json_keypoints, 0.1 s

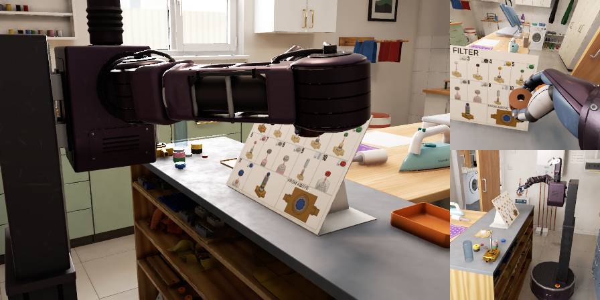R 452 -110 244, 10 57 -82, 98 -18 0, 40, tips 13 12 104, 20 65 106, 5 65 105, -9 35 47, -18 35 43. Base. Camera -120 -825 419, 44 87 -24, 89 -46 -1
{"arm": {"points": [440.1, -178.1, 342.6, 422.8, -104.8, 244.4, 482.2, -115.5, 244.4], "thumb": [12.5, 11.9, 104.3], "index": [19.9, 65.1, 105.5], "middle": [5.4, 64.5, 105.3], "ring": [-8.7, 35.2, 47.4], "little": [-18.2, 34.8, 43.3]}, "base": [0.0, 0.0, 0.000]}

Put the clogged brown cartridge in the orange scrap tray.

{"arm": {"points": [439.4, -177.6, 343.1, 429.2, -105.6, 244.9, 474.3, -113.8, 244.9], "thumb": [14.0, 30.2, 101.2], "index": [18.9, 55.2, 104.1], "middle": [5.2, 54.7, 102.9], "ring": [-8.4, 34.9, 47.7], "little": [-17.9, 34.8, 43.3]}, "base": [4.8, -26.4, 0.009]}
